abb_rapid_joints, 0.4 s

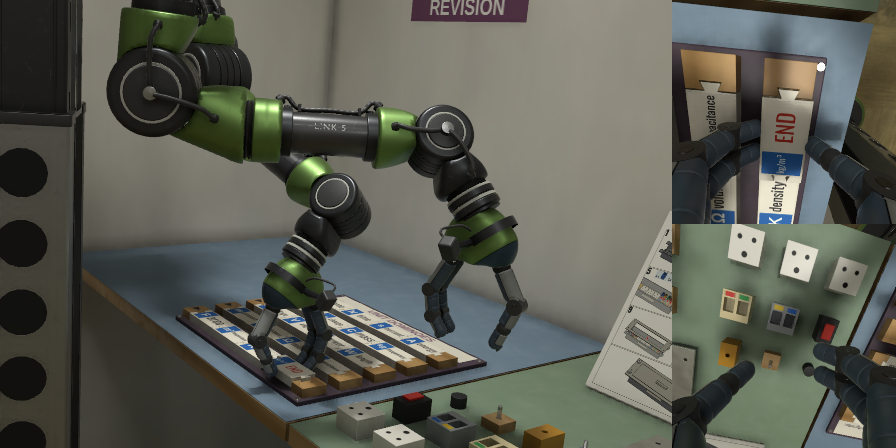R joints 8 -12 102 -28 -60 -133, 430 -312 134, -1 0 -100, -68 73 1, 52, tips 0 -35 146, 12 34 147, -12 34 147. L joints -56 8 60 40 -81 68, 238 -136 22, 0 0 -100, -92 -38 0, 36, tips 0 26 145, 12 -26 146, -12 -26 146. Torso joints 837. Base. Camera 35 -1212 449, 23 95 -20, 97 -22 7
T_ROB_R: MoveAbsJ [7.5,-11.6,101.6,-27.7,-60.5,-133.3], vmax, fine, tool0;
T_ROB_R: g_MoveTo 51.7;
T_ROB_R: Set_thumb [0.0,-34.9,146.0];
T_ROB_R: Set_index [11.5,34.0,146.8];
T_ROB_R: Set_middle [-11.5,33.8,146.7];
T_ROB_L: MoveAbsJ [-56.1,8.4,60.3,39.6,-80.8,67.5], vmax, fine, tool0;
T_ROB_L: g_MoveTo 35.6;
T_ROB_L: Set_thumb [0.0,26.3,144.8];
T_ROB_L: Set_index [11.5,-26.5,146.3];
T_ROB_L: Set_middle [-11.5,-26.4,146.2];
Set_torso [836.6];
Set_base [0.0,0.0,0.0];

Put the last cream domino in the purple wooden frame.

T_ROB_R: g_MoveTo 52.0;
T_ROB_R: Set_index [11.5,34.3,146.8];
T_ROB_R: Set_middle [-11.5,34.3,146.8];
T_ROB_L: MoveAbsJ [-56.1,9.0,58.5,39.7,-79.8,66.8], vmax, fine, tool0;
T_ROB_L: g_MoveTo 39.5;
T_ROB_L: Set_thumb [0.0,28.3,144.7];
T_ROB_L: Set_index [11.5,-28.5,146.3];
T_ROB_L: Set_middle [-11.5,-28.4,146.2];
Set_base [0.0,-0.1,0.0];
